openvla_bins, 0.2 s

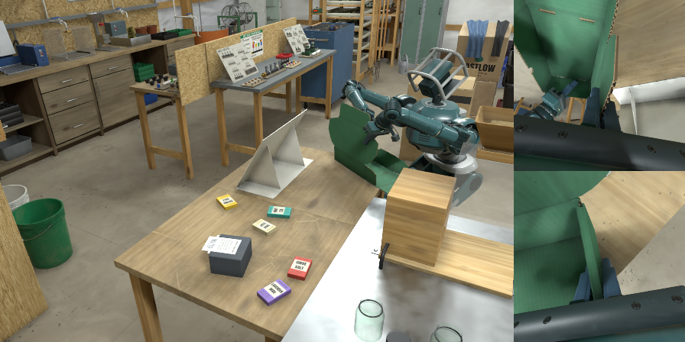R 449 -98 2029, -44 87 24, -40 -43 81, 11. L 480 -127 1747, -25 53 81, -91 15 -38, 3. Base. Camera 1696, -4 -89 -46

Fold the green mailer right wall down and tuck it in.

128 127 127 129 127 129 6 130 112 121 129 128 128 31 128 128 128
